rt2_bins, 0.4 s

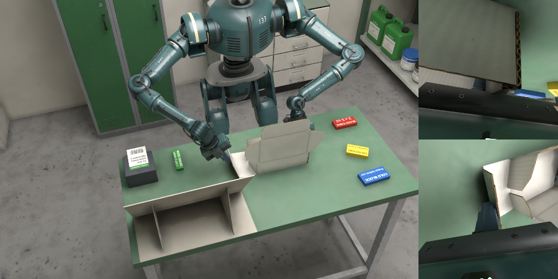R 467 -205 869, 4 48 -88, 3 88 48, 0. L 507 103 842, 58 -2 -82, 2 100 -1, 9. Base. Camera 1575 -506 2122, -70 15 -70, 26 96 -6

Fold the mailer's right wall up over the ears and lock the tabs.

0 128 129 128 124 130 128 255 128 128 128 128 128 128 238 128 128 128
